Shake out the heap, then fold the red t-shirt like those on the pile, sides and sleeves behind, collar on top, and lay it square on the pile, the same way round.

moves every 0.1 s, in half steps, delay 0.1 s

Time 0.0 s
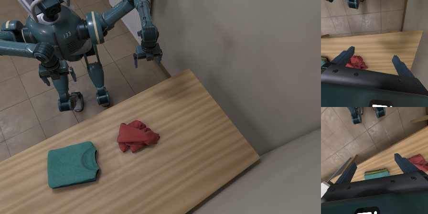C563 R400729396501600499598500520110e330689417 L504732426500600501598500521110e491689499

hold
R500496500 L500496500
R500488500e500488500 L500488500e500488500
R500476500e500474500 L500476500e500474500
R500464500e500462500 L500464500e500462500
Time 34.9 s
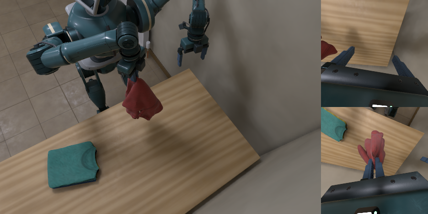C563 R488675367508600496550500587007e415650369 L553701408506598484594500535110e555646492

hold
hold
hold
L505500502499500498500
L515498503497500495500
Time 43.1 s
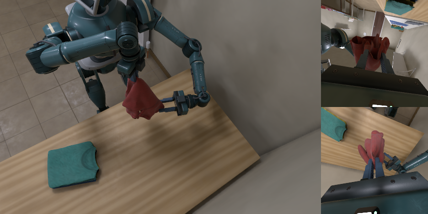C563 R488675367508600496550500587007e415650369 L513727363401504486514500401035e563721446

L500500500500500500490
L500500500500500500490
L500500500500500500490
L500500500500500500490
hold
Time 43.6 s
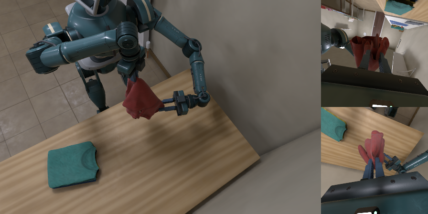C563 R488675367508600496550500587007e415650369 L513727363401504486514500401023e563721446

hold
L500500500500500500492
L500500500500500500492
hold
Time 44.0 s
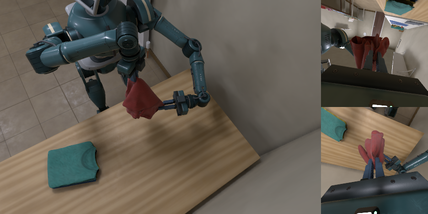C563 R488675367508600496550500587007e415650369 L513727363401504486514500401007e563721446

hold
hold
hold
hold
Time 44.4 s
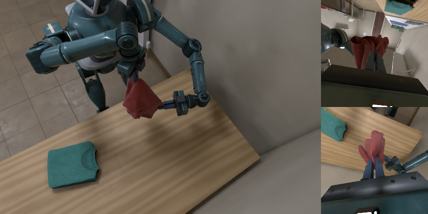C563 R488675367508600496550500587007e415650369 L513727363401504486514500401006e563721446

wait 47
R500502500500502500500 L503490505500498500500
R497504499501504502500 L508478509502496499500
R495506498502508503500 L513464515501494497500
R494510497502512503500 L518452520501492497500
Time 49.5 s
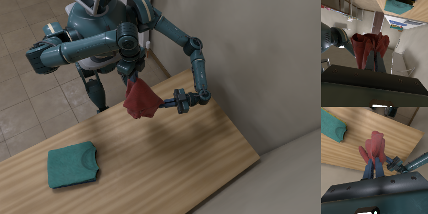C563 R488676367507600496552500585007e415650369 L514724364401504484516500401006e564721448

R494512497502514503500 L523442524501488497500
R492514498502516503500 L525436527501488497500
R492514498503516505500 L524434530501488497500
R492514498505516504500 L524434530501488497500
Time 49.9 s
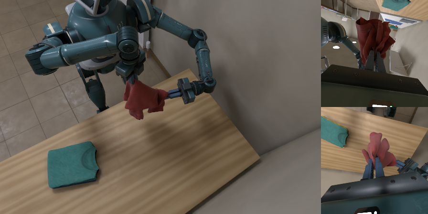C563 R486678366504600497561500579007e415650368 L519712369403507476524500403006e570715457

R492512498504514503500 L522440527502488499500
R494510497502512503500 L520448523500490500500
R495508498502510503500 L514460517499492498500
R497506499501508502500 L511472512
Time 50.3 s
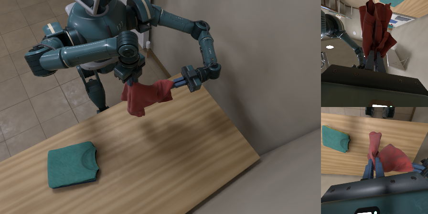C563 R485681366501600500569500573007e414651368 L524699375406508468532500405005e574709466

L506486506500498500500
hold
hold
hold
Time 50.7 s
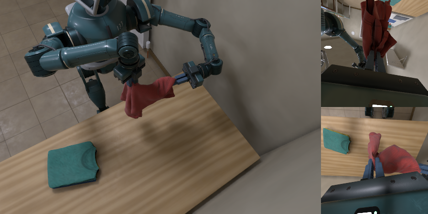C563 R484682365500600500571500571007e414651367 L525697376406509466534500406005e574708468

hold
hold
hold
hold
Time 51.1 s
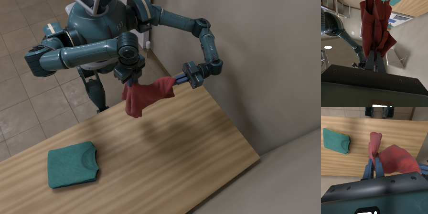C563 R484681365500600500571500571007e414651367 L525697376406508466534500406005e574708468

hold
hold
hold
hold
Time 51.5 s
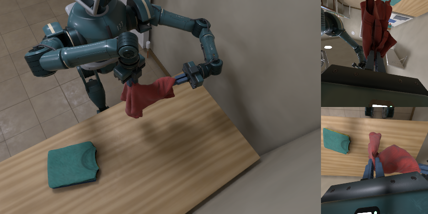C563 R484681365500600500570500571007e414651367 L525697376406508466534500406005e574708468

hold
hold
hold
hold
hold
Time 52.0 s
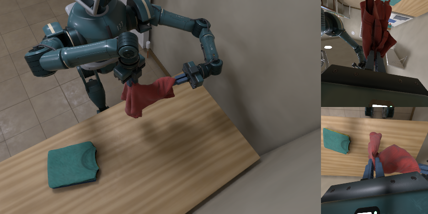C563 R484681366500600500570500571007e414651367 L525697376406508466534500406005e574708468

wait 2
R500498500500498500500 L498508497500502500500
R503496501500496500500 L494518494
R504494500499494498500 L490530487501506502500
R505492502498492497500 L488538484499508503500
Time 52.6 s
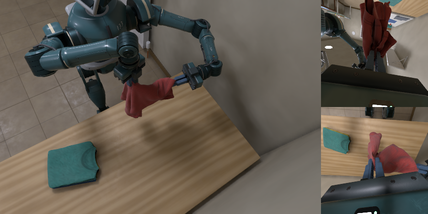C563 R485681366500600500569500572007e414651367 L524699375406508467533500406005e574709467

R505488502498488497500 L485546478499508503500
R505488502496486497500 L484552479499510503500
R506488503496486497500 L483554478499510503500
R506488503498488497500 L483554478499510503500
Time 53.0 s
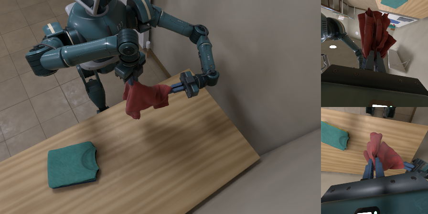C563 R486679366503600498563500577007e415651368 L521708371404506474527500404005e571713461

R506488503498488497500 L482554476498510501500
R506488503498486497500 L483554478500510500500
R506490503498488497500 L484548479501510502500
R505492502498490497500 L486542483499508503500
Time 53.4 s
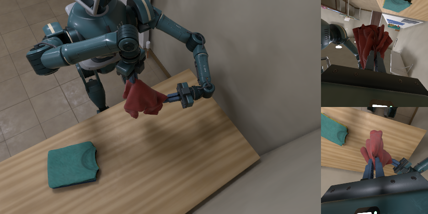C563 R487677366505600497557500582007e415650369 L518719367402505480520500402005e567719452

R504494500499492498500 L490534487
R503494501499494498500 L495522491500504500500
L497512495
hold
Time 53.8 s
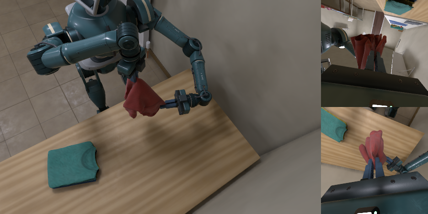C563 R488675367507600496550500586007e416650369 L515727363401503486514500401005e563722446

hold
hold
hold
L500500500500500500529
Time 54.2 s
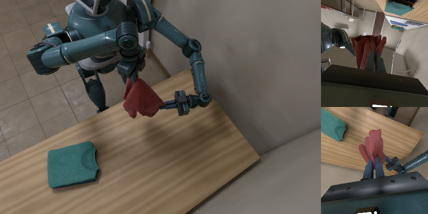C563 R488675367507600496550500587007e416650369 L515728363401504486514500401005e563722446

hold
hold
hold
hold
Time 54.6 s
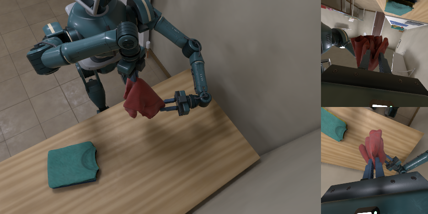C563 R488675367507600496550500587007e416650369 L515728363401504486514500401029e563722446

hold
hold
hold
hold
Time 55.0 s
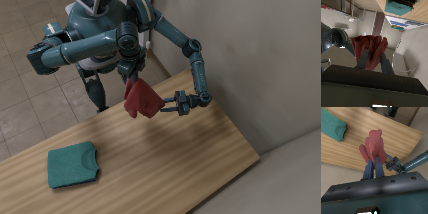C563 R488675367507600496550500587007e416650369 L515728363401504486514500401034e563722446

hold
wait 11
L509500504
L517500506500500500484
L514498504
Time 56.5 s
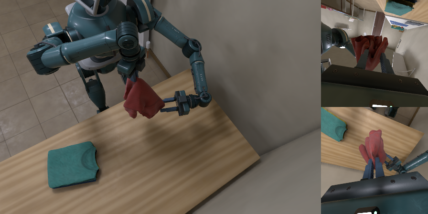C563 R488675367507600496550500587007e416650369 L516728363401504486514500401034e563722446

hold
L500500500
hold
hold
